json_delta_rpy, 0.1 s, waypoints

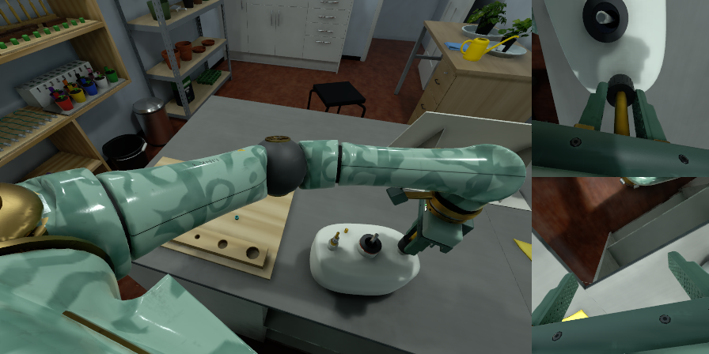R 305 -290 189, 0 0 -100, 0 100 0, 110. L 498 -79 157, 1 0 -100, 99 13 1, 31. Base. Head 35 47. Camera 140 45 597, 56 39 -74, 57 -82 0

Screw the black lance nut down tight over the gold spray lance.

{"right": {"position": {"x": 0.8, "y": -0.1, "z": 0.2}}, "left": {"position": {"x": 1.1, "y": 0.7, "z": -2.8}, "rotation": {"roll": 0.7, "pitch": 0.1, "yaw": -27.5}, "grip": 0.00}, "base": {"forward": 0.3, "left": -0.5, "turn_left": 0.0}, "head": {"pan": 0.3, "tilt": -0.7}}
